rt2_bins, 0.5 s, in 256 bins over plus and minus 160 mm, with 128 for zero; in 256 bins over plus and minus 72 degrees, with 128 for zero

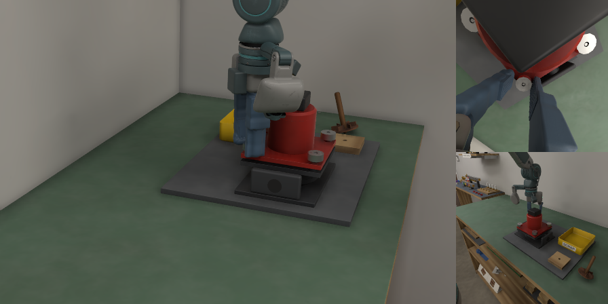R 607 182 86, 0 0 -100, -82 57 0, 34. Camera 40 1086 488, 53 -77 -36, -82 -58 4

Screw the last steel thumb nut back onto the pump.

0 128 122 128 128 128 186 255
